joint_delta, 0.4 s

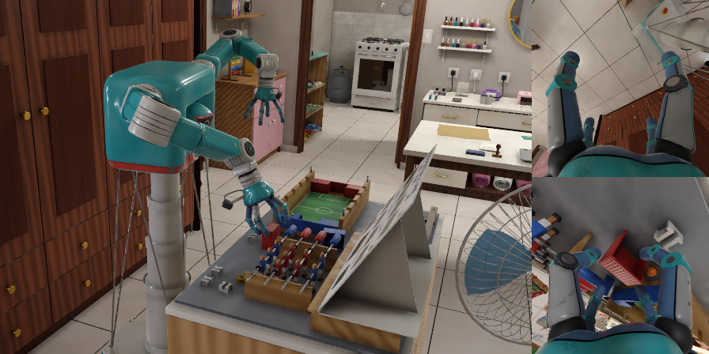R joints 72 83 -92 129 47 -62 -1, 438 -358 66, 48 -11 -87, 19 98 -2, 72, tips 0 -43 123, 42 0 123, 0 42 123, -42 0 123. L joints 84 106 -77 142 -75 80 -36, 271 361 186, -1 0 -100, 0 -100 0, 126, tips 0 73 123, 73 0 123, 0 -73 123, -73 0 123. Torso joints 494. Base. Camera 649 -1681 675, -16 93 -33, 98 19 4

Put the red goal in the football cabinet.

R491494498496487503506495t500505500i495500500m500495500r505500500
